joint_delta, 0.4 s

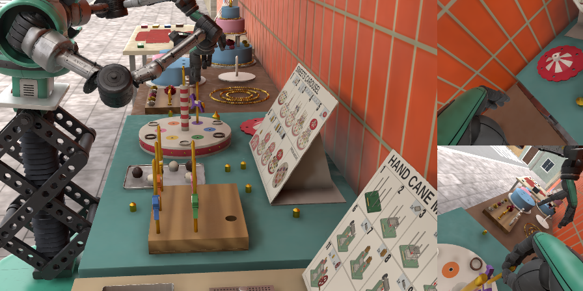R joints 63 27 -38 82 92 -93 -55, 516 -72 164, -2 14 -99, -13 98 14, 0, tips 17 44 122, 21 55 125, 6 61 127, -10 40 66, -21 39 60. L joints 94 57 -76 101 -109 71 -147, 575 219 209, -1 1 -100, -98 20 1, 96, tips 15 12 123, 21 -106 124, 4 -106 125, -13 -107 122, -28 -104 102. Torso joints 257. Base. Camera 415 -1719 573, 10 93 -37, 99 -11 -1

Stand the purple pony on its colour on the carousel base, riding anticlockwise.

R500499500499500500499512t500488503i500500500m500501500r500501500l500500500 B500500500
